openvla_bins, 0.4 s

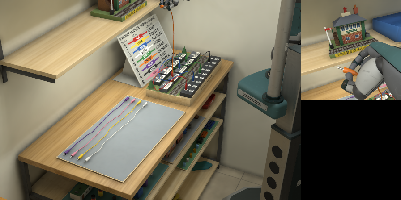R 52 -405 2105, -67 74 1, -49 -46 74, 1, tips 18 34 106, 18 57 108, 6 44 64. Base. Camera 2102, 0 -85 -52

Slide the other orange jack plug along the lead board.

127 108 109 128 126 127 1 128 128 128 128 128 128 128 128 128 128 128 128
